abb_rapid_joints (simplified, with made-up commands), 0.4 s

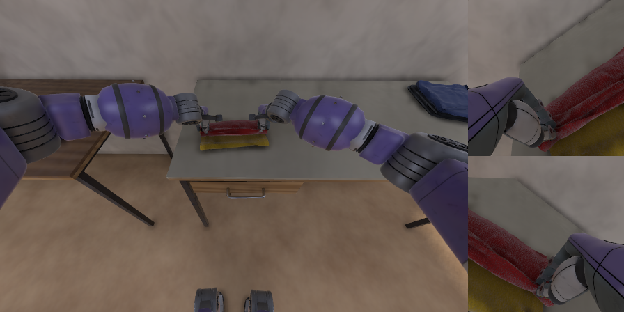R joints 95 32 -77 84 34 -59 58, 661 -111 836, 12 1 -99, 99 5 12, 0, tips 15 39 125, 22 51 126, 3 49 125, -12 47 122. L joints 112 32 -105 87 39 -56 81, 650 115 837, 12 0 -99, -99 -5 -12, 0, tips 17 -40 125, 22 -53 126, 7 -49 125, -13 -47 121. Torso joints 391. Base. Head 0 52. Camera 174 0 1264, 62 0 -78, 0 -100 0
T_ROB_R: MoveAbsJ [94.5,32.1,-76.9,83.9,33.5,-59.5,58.0], v10, fine, tool0;
T_ROB_R: g_MoveTo 0.0;
T_ROB_R: Set_thumb [15.2,39.0,124.5];
T_ROB_R: Set_index [22.1,50.9,125.9];
T_ROB_R: Set_middle [3.3,49.1,124.8];
T_ROB_R: Set_ring [-12.4,46.9,121.6];
T_ROB_L: MoveAbsJ [112.4,32.2,-104.6,87.2,38.9,-55.8,81.1], v10, fine, tool0;
T_ROB_L: g_MoveTo 0.0;
T_ROB_L: Set_thumb [16.9,-40.1,124.5];
T_ROB_L: Set_index [21.8,-53.4,126.4];
T_ROB_L: Set_middle [7.0,-49.4,125.0];
T_ROB_L: Set_ring [-12.9,-47.3,121.4];
Set_torso [391.3];
Set_base [0.0,0.0,0.0];
Set_head [0.1,51.6];

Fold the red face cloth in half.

T_ROB_R: MoveAbsJ [96.1,31.5,-75.7,82.8,32.4,-58.9,57.3], v80, fine, tool0;
T_ROB_R: Set_thumb [21.2,80.2,100.5];
T_ROB_R: Set_index [17.4,23.8,110.8];
T_ROB_R: Set_middle [5.2,37.6,117.9];
T_ROB_R: Set_ring [-12.4,46.5,121.9];
T_ROB_L: MoveAbsJ [113.7,32.1,-103.2,86.2,37.8,-55.7,80.4], v80, fine, tool0;
T_ROB_L: Set_thumb [21.1,-80.6,100.2];
T_ROB_L: Set_index [18.7,-27.2,112.6];
T_ROB_L: Set_middle [4.7,-38.0,118.4];
T_ROB_L: Set_ring [-12.9,-47.2,121.4];
